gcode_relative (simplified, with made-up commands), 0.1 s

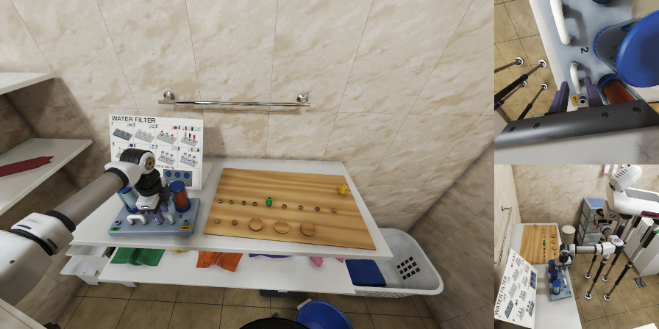R 518 430 903, 0 0 -100, 93 36 0, 30. Base. Head 20 39. Camera 251 30 1432, 73 27 -63, 34 -94 0

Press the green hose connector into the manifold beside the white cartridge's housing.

G91 G1 X0.1 Y0.0 Z14.9
